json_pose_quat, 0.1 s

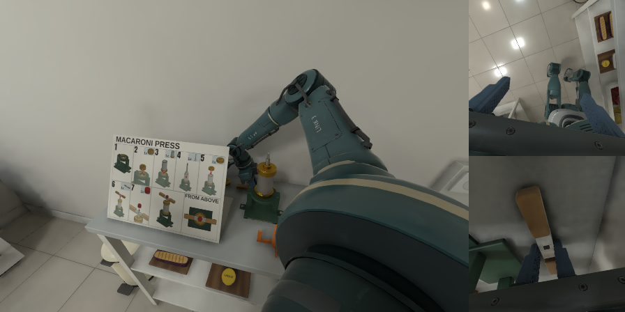R 381 -482 17, -34 -23 -91, 54 -84 1, 22. L 323 263 416, 0 0 -100, 0 -100 0, 110. Base. Head -45 32. Camera 93 -63 491, 60 -60 -53, -71 -71 0
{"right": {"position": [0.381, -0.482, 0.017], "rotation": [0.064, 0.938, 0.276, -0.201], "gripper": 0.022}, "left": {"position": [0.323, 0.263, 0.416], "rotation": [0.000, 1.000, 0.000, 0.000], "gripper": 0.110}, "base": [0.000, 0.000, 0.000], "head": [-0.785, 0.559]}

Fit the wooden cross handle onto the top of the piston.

{"right": {"position": [0.381, -0.482, 0.035], "gripper": 0.000}}
